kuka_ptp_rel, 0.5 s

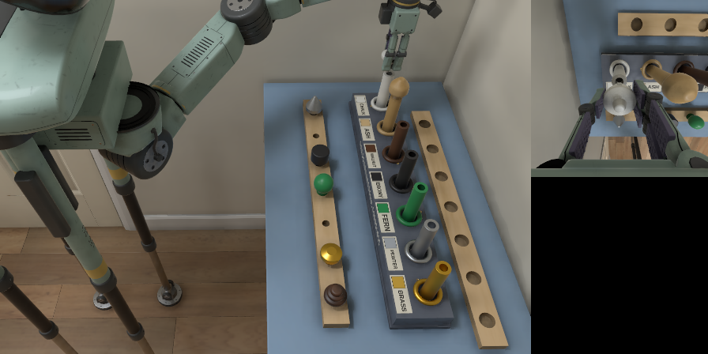R joints -55 110 85 52 77 106 0, 792 294 203, 0 0 -100, 0 -100 0, 40. Torso joints 619. Base. Camera 475 -631 901, 1 62 -78, 100 -1 0

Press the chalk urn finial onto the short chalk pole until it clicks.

PTP_REL {A1 1.53, A2 -0.59, A3 0.70, A4 -2.19, A5 0.68, A6 -0.42, A7 0.95}
GRIP(31.0)
